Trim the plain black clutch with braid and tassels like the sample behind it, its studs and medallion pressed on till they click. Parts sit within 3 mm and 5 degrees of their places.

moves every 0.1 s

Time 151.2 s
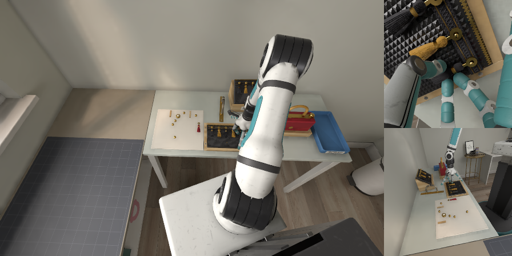C556 R572721391500600500600500505017t500483647i607466635m509513647r490512647l397466638e557568347

R500502499
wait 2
Rt500504498m501498499r501497499
Rt500501500m500499500r500499500
Rt500499500m500501500r499500500
Rr499501500
Rt500499500m501501500
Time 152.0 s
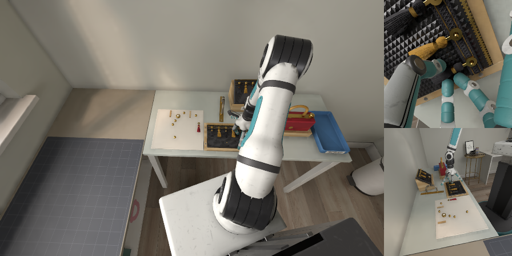C556 R572722391500600500600500505018t500482647i607466635m509514647r490513647l397466638e557569347

Rt500499500r499501500
Rt500496500m503503500r497503500
Rt500493500i502499498m504505500r495507500l497499497
Rt500493500i504499497m503504500l494498495
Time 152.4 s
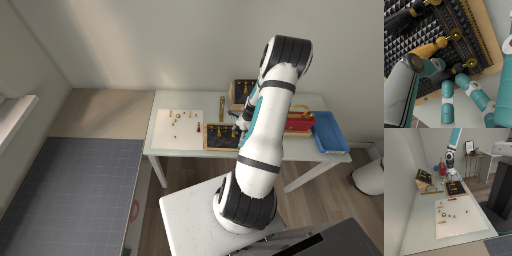C556 R572722391500600500600500505024t500479647i607466635m511516647r488515647l397466637e557569347

Rt500494500i505498496r498504500l492498493
R500499499r500501500l493498494
R500497499i502499497
R500494499t500501500i502499498l497499497
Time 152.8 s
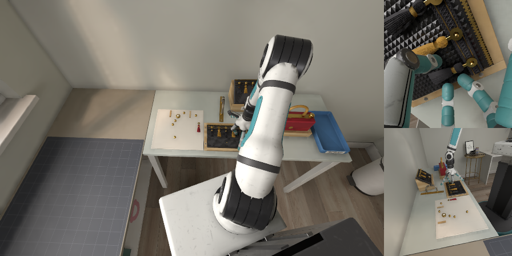C556 R572722391500600500600500505033t500473647i611464631m513518647r486519647l389464631e557568347

R500491499t500503499m499498499r501498499l498500499
R500487499t500508497i497501503m496494497r504494497l502501502
R500478500t500503500i501500500m501500500r500500501l499500500
R500470499t500503499i499500500m499499499r501498499l501500501
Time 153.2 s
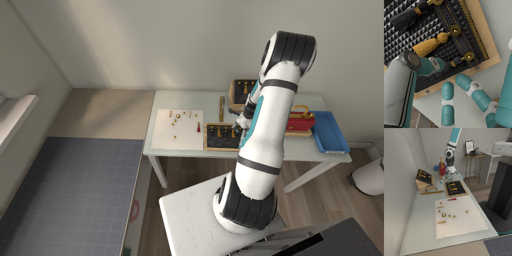C556 R572716391500600500600500505024t500479645i611464631m511515645r488516645l389464631e556564344

R500469499t500498501i502499498m502503501r498503501l498499498
R500473499t500499501
R500481499i504499497
R500488499i502499498
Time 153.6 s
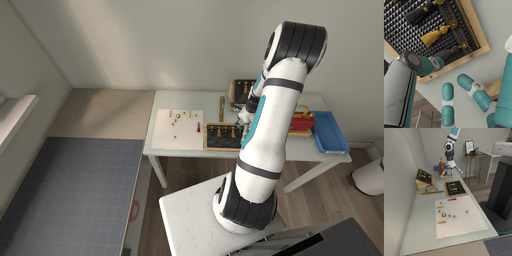C556 R572705391500600500600500505029t500477646i612463630m513518646r487518646l387463629e554556338

R500494499i501500499
hold
hold
Rt500499500m501501501
Rt500490504m506509504r494508504
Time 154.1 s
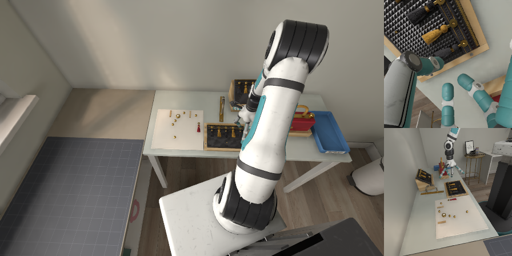C556 R572703391500600500600500505030t500477647i613463629m513518647r486519646l387463629e554556338

Rt500469507m519526507r482525507
Rt500451504m531543503r470542504
Rt500448497m533545497r467546497
Rt500460493m524533493r476533493
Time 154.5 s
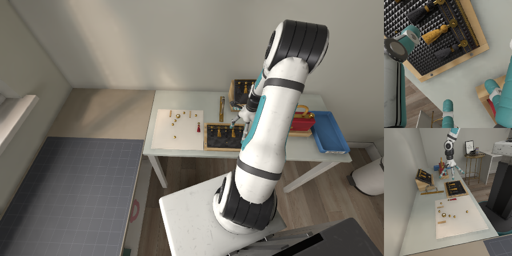C556 R572703391500600500600500505137t500423651i613463629m545562651r455562651l387463629e554556338

hold
hold
hold
Rt500501500r499501500
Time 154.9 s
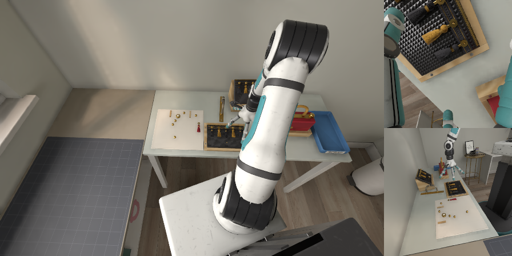C556 R572703391500600500600500505158t500409647i613463629m553573646r447572646l387463629e554556338

R499499499500499500500t500504500m499498500r501498500
R497496499500498500500t500507500m497495500r504495500
R493492499500495500500t500509500m495493500r506492500
R482491499500488500500t500510500m494492500r506492500
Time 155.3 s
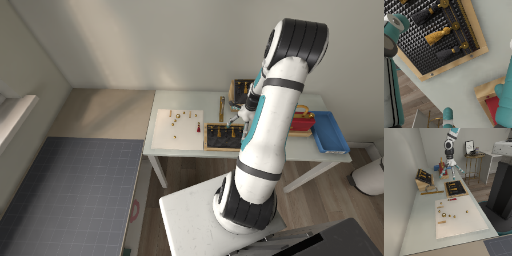C556 R570701391500600500599500511148t500418647i613463629m549567647r452566647l387463629e553555337

R471493498500481500500t500509500m494492500r506492500
R461497497500474500500t500507500m494491500r506492500
R454501497500470500500t500505500m493491500r506491500
R452503497500468500500t500505500m493491500r507491500
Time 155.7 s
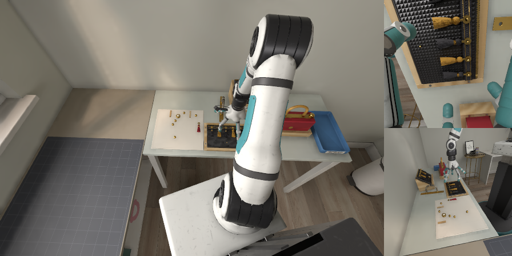C556 R552701391501600500587499549125t500427647i613463629m541556647r459556647l387463629e544552337

R452504497500467501500t500506500m493491500r507491500
R452505496500467501500t500507500m493491500r507491500
R452506497500468501500t500508500m493490500r507490500
R453508497500468501500t500508500m493490500r507490500
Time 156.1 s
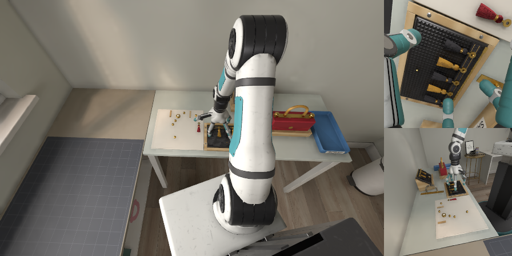C556 R531704390500600500552500585101t500436647i613463629m533545647r467545647l387463629e533553338

R453508497500468501500t500508500m493490500r507490500
R453509497500468500500t500508500m493490498r507490498
R453509498501469500500t500508500m493490494r507490494
R453509498501469501500t500509499m493491490r507490490
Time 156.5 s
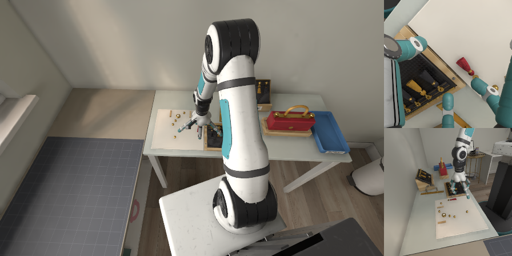C556 R510708389501600500506500600075t500446647i613463629m524533643r476533643l387463629e521556340

R453510497500468501500t500510500m494491489r506491488
R454510497500468501500t500511497m494492491r506492491
R455511497500469501500t500511493m494492495r506492495
R457511498500471500500t500511490m494491498r506492499
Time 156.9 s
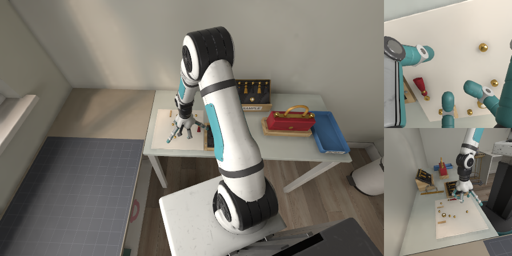C556 R489713388500600500459500591049t500459642i613463629m517523633r484523633l387463629e509561341

R462510497500474500500t500511489m497495500r503496500
R469509498500479501500t500511492m497496500r503496500
R477508499500483501500t500510496m498497500
R486506499500489501500t500508499
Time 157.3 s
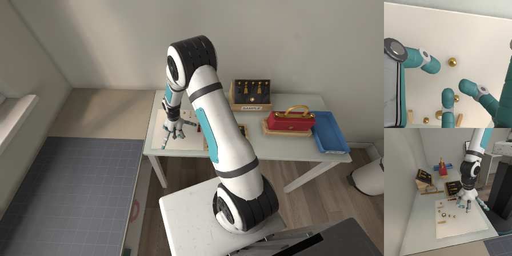C556 R477717388500600500433500575032t500473633i613463629m513518633r487518633l387463629e501566342

R492504499500494501500t500506500
Rt500505500r501499500
Rt500503499i499500501m498498499r501498499l501500501
R502499499t500501500i500500499m499500500r500499500
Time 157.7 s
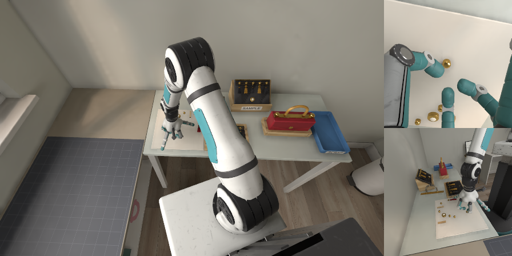C556 R475718388500600500431500572026t500478633i613463629m512516633r488517632l387463629e499567342

Rt500501500i500500499
Ri501500499m501501500
hold
hold
R502499500
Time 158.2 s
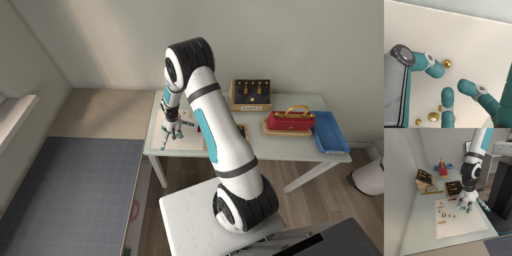C556 R475718387500600500431500573026t500479633i613463628m513517632r487516633l388463630e499567342

Ri499500501
hold
hold
R501502500
R502505500
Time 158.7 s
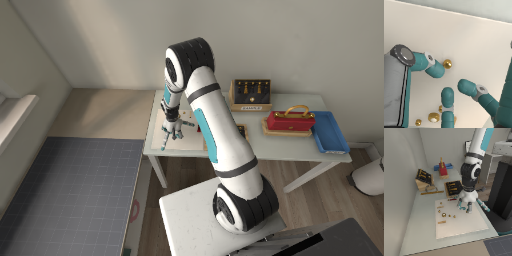C556 R475719388500600500431500573026t500479633i613463629m513517632r487516633l388463630e499568342

R502510499
R501514499
R501514499
R501513500
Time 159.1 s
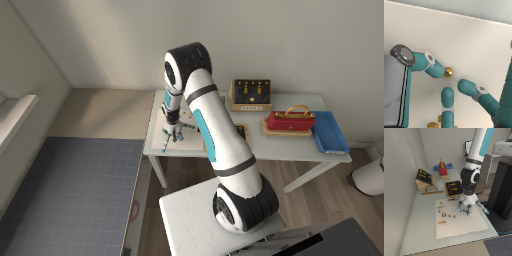C556 R476725388500600500431500573026t500479633i613463629m513517632r487516633l388463630e498572344

R501510500
R501508499
R501505499
R501502500
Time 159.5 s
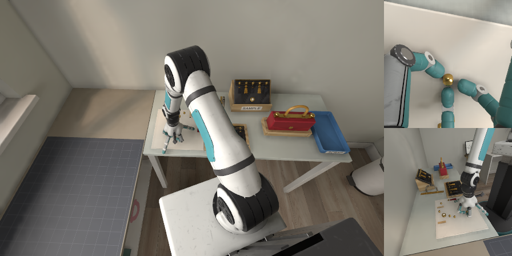C556 R476728388500600500431500573026t500479633i613463629m513517632r487516633l388463630e498575346

R501500500
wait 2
Rt500504500m498497500r502497500
Rt500505500m497496500r503496500
Rt500505500r503496500
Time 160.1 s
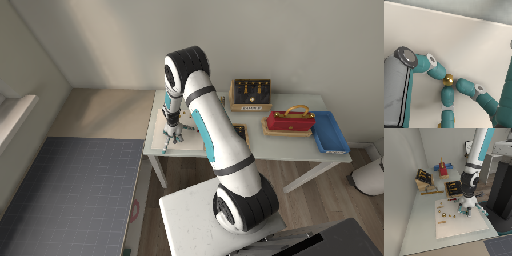C556 R476729388500600500431500573019t500483633i613463629m511514633r489514633l388463630e497575346

Rt500505500m497496500r503496500
Rt500505500m497496500r503496500
Rt500505500m497496500r504496500
Rt500501500m498498500r502498500
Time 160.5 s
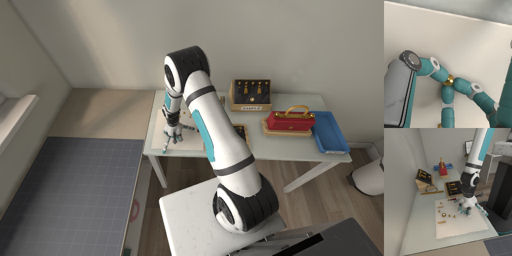C556 R476728388500600500431500573011t500487634i613463629m508511634r492511634l388463630e497575346

Rt500502498i498501502m499499498r501499498l501501501
R501498499i495502504l503501503
R501494499i495502505l504501504
R504487500i494502505l504501504
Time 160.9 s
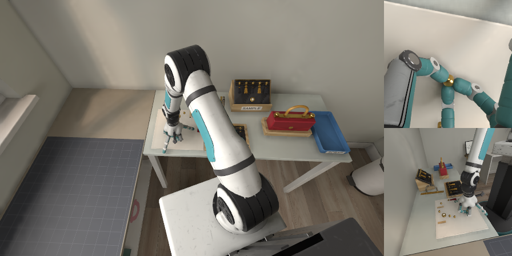C556 R476727387500600500431500573011t500487633i609465633m509512632r492511633l390464632e498574346

R510481502
R520479505i498500501
R532480509i498500501
R544482511
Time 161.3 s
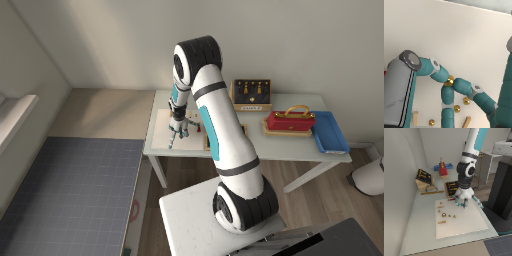C556 R486719391499600500431499573011t500487633i605466636m509512632r492511633l394465635e504568344

R553484514
R558487515
R560489516
R557492514
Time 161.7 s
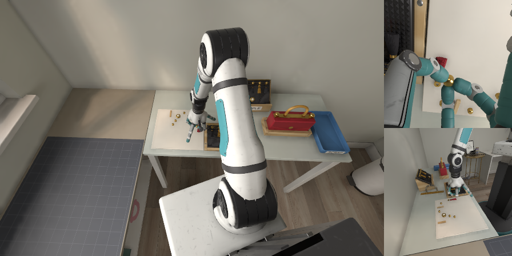C556 R511713397499600500431499572011t500487633i604466636m509512632r492511633l394465635e519563346

R550495513
R542498511
R533500509
R524501506
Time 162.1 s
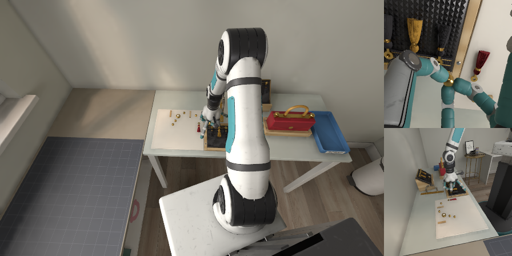C556 R528713402499600500431499573011t500487633i604466636m508512632r492511633l394465635e530564347

R514502503
R507502501
hold
hold
R500499499
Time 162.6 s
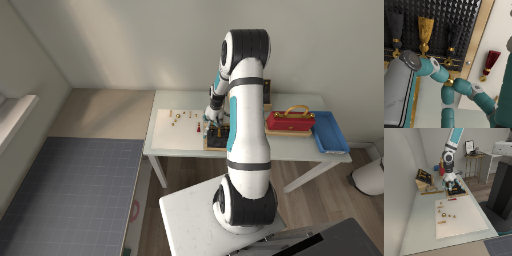C556 R531714402499600500431500573011t500487633i604466636m508512632r492511633l394465635e532565348

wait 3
R500499499
hold
hold
R500502499
R500506499
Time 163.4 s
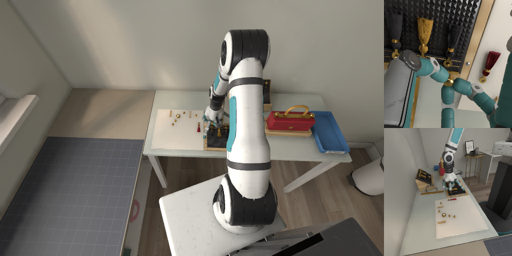C556 R530715402500600500431500573011t500487633i604466636m508512632r492511633l394465635e532565349

R500510499
R501513499
R501514498
R500512499
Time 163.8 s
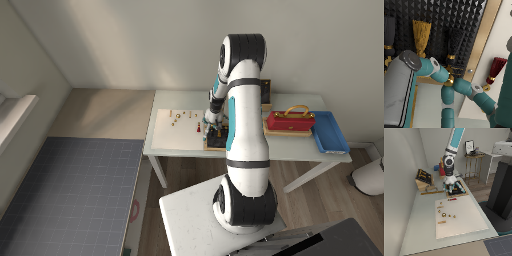C556 R530721402500600500431500573011t500487633i604466636m508512632r492511633l394465635e532569351

R500509499
R500506500
R501504499
R501502499
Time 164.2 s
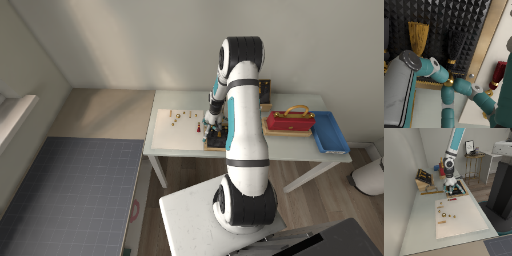C556 R530723402500600500431500573011t500487632i604466636m508512632r492511632l394465635e532571353

R500501499
hold
hold
hold
Rt500501499m500499500r500499500
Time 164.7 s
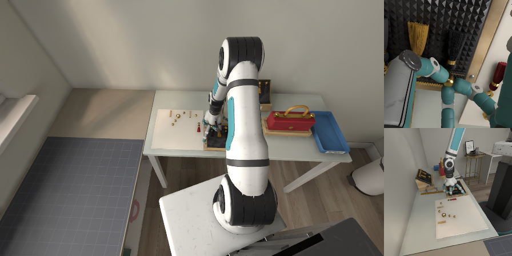C556 R530724402500600500431500573011t500487632i604466636m508512632r492511632l394465635e532572353

Rt500500499m500499500r500499500l499500500
R501498499t500499500m500501500r500501500
Rt500499500m501501500r500501500
Rt500499500r499502500l500500501
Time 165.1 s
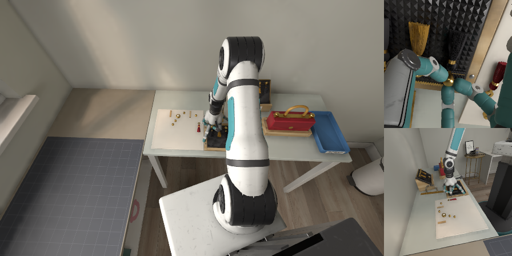C556 R530723402500600500431500573014t500486633i604466636m509513633r491512633l394466635e532571353

Rt500498500m501502500
Rt500495500i501500500m503504500r497504500
Rt500494500i504499497m503504500r497504500l497499497
Rt500495500i506498495
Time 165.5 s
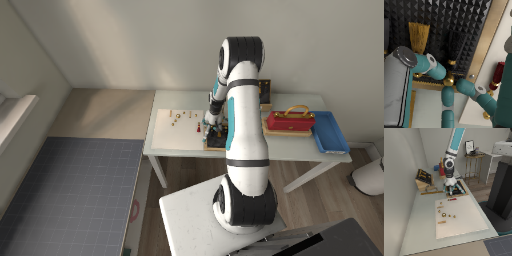C556 R531723402500600500431500573023t500481633i606465635m512516633r489515633l395466636e532571353

Ri506498495l496499497
Ri505499496l496499497
Ri503499497r500501500
R500498499l496499496
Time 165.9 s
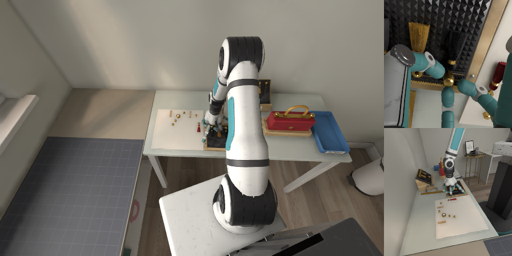C556 R530723402500600500431500573026t500479633i612464630m512517633r488517633l392465633e532571353

R500496499l496499496
R500494500i503499497
R500491500
R497486501500501500500
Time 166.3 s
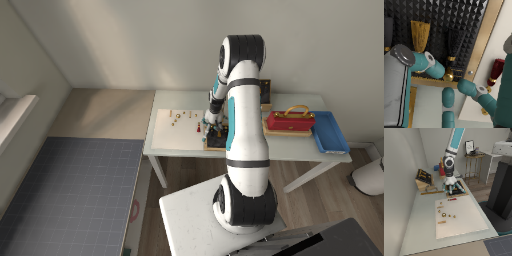C556 R530720402500600500431500573026t500479633i611464631m512517633r488517633l392465633e532570352

R492481505500502500500
R482481513500504500500
R470485522500508500500
R460491528500510500500
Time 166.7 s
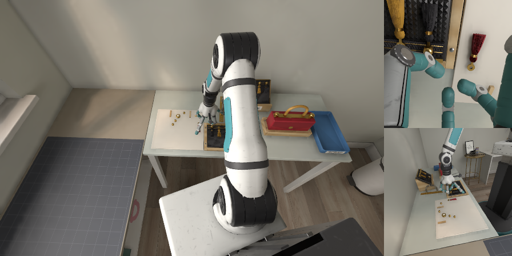C556 R520713410500600500438500579026t500479633i611464631m512517633r488517633l392465633e527567350

R455496531500511500500
R455500531500511500500
R457503530500511500500
R462505527501510500500
